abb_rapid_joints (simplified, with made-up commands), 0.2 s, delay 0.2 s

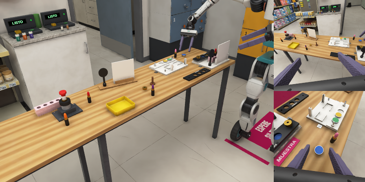R joints 53 108 -108 76 -1 43 -111, 263 -655 853, 57 22 -79, 36 -93 0, 66. L joints 64 23 -46 93 78 -63 165, 573 -56 1130, 32 -80 -50, -93 -37 0, 128. Torso joints 404. Base. Camera 1714 448 1531, -55 -66 -51, -75 66 -4
T_ROB_R: MoveAbsJ [52.8,107.5,-108.2,76.0,-1.2,43.5,-111.1], v10, fine, tool0;
T_ROB_R: g_MoveTo 66.4;
T_ROB_L: MoveAbsJ [63.7,22.7,-45.9,92.6,78.1,-63.0,165.3], v10, fine, tool0;
T_ROB_L: g_MoveTo 128.0;
Set_torso [404.0];
Set_base [0.0,0.0,0.0];

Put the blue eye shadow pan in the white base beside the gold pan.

T_ROB_R: MoveAbsJ [55.5,102.7,-113.5,73.5,3.8,41.1,-115.4], v150, fine, tool0;
T_ROB_L: MoveAbsJ [63.6,22.7,-45.9,92.7,78.1,-62.9,165.3], v10, fine, tool0;
Set_base [0.3,0.0,0.0];
